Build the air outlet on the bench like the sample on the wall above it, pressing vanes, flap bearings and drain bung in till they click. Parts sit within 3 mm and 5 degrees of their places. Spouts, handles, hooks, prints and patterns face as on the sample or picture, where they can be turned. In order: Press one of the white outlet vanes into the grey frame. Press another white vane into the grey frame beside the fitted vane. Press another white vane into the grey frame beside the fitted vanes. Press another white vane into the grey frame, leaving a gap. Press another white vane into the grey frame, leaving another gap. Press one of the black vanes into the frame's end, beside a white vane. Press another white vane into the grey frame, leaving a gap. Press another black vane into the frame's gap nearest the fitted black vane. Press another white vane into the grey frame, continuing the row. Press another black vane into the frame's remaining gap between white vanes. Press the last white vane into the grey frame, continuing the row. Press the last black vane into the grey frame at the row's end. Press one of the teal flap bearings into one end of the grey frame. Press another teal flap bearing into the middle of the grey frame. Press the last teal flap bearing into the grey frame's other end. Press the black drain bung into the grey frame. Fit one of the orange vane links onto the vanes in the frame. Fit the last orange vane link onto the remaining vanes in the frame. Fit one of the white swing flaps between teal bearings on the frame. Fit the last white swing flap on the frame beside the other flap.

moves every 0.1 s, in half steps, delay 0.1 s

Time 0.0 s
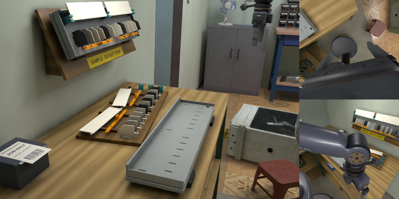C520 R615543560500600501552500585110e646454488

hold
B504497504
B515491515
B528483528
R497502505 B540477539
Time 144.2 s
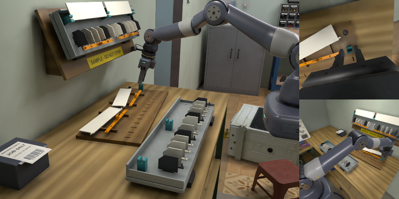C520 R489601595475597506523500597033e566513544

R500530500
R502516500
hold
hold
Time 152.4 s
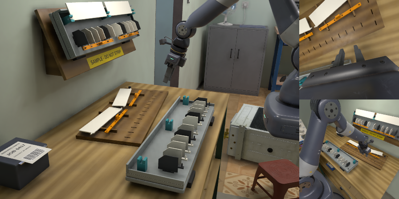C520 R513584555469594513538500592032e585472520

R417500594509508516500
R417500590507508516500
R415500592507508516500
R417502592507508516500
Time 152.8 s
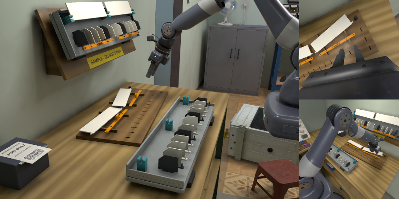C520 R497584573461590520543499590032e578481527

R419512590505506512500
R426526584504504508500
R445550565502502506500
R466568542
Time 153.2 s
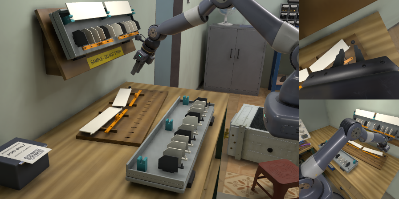C520 R478588594454585525547500588032e567503538

R481568521502500502500
R490552505
R498530500
hold
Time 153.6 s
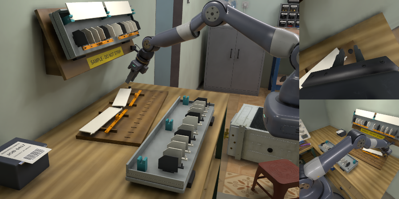C520 R474601599453585525547500588032e564514541

hold
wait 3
R502498498
R502498496
hold
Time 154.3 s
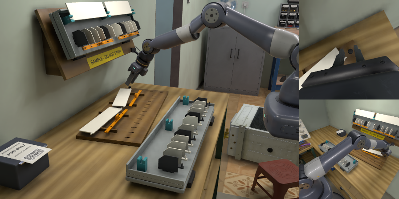C520 R474602599453585525547500588032e564514541

hold
hold
R502512500500500500493
R502526500500498500500
R502528500
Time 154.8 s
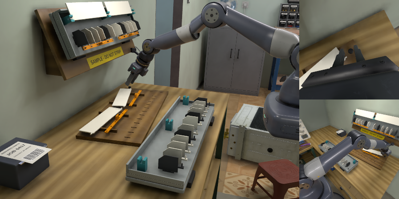C520 R474603598453585525547500588031e564514541

R502520500
R500510500
hold
hold
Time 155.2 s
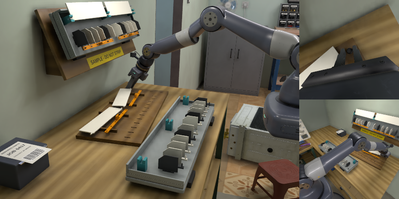C520 R474608599453585525546500589025e563518542

hold
R502498500500500500475
hold
hold
hold
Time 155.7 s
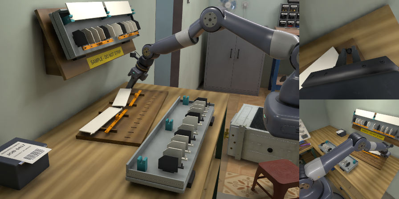C520 R474607599453585525546500589013e563518542

hold
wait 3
R502488500
R502470498
R504444498
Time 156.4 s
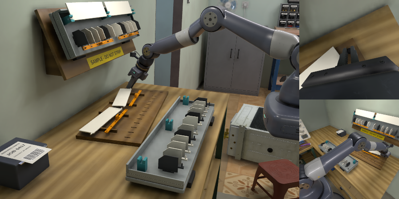C520 R474606599453585525546500589012e564516541

R510428493
R527416477500494498500
R546414458500486494500
R569430439501472488500
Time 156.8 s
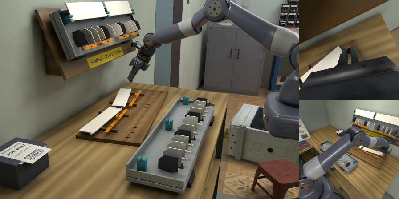C520 R478590595453585524544499590012e569499538

R586458424499458484500
R592482418497446482500
R594494415497436482500
R596500415497432484500
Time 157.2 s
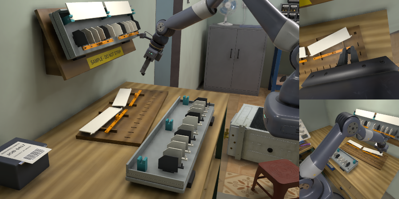C520 R496582579458590508511496599012e580482532

R596500415495430488500
R594500415492430492500
R596500413490430496500
R599500411490428500500
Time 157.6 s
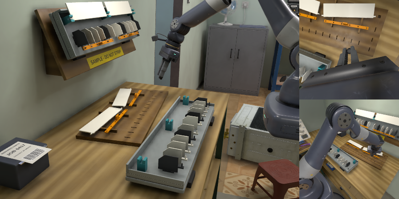C520 R513582563465593488466499594012e587475529

R599498411488428503500
R596498413486432507500
R596498415485436511500
R596504415485444513500
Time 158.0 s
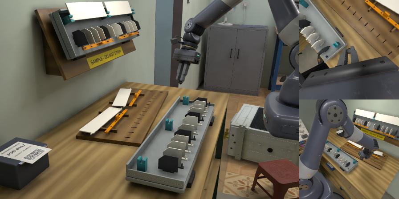C520 R537582541476590463420503560012e596467525

R590512420487456511500
R579534432492472508500
R563552447496486504500
R538556470
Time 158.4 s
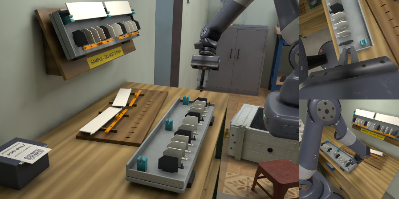C520 R555587525482585451406500535012e598466525

R517550489
R504530498
hold
hold
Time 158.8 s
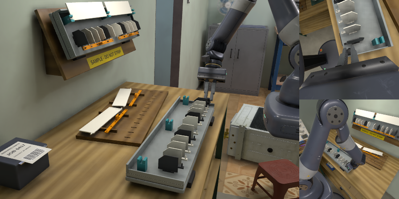C520 R558596523482585450406500534012e595470528

hold
hold
hold
R500500500
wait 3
R500508500
R500516500
